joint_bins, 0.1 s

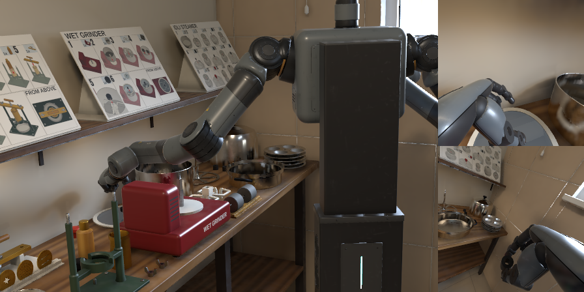R joints -5 34 -15 140 23 -70 32, 485 -172 1089, 15 25 -95, 97 14 19, 9, tips 16 26 123, 25 61 125, 6 44 68, -13 41 61. L joints -32 37 31 87 67 -26 26, 322 700 907, 58 -22 -79, -45 -89 -8, 38, tips 17 -9 124, 27 -83 125, 6 -44 74, -13 -40 67. Torso joints 798. Base. Camera -1563 308 1473, 97 3 -22, 2 -100 -4

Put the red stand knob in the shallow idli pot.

128 128 128 128 128 128 128 0 128 128 128 128 128 128 128 128 128 128 128 128 127 131 129 118 129 125 127 101 128 128 128 128 128 128 128 128 128 128 128 128 128 128 128 128
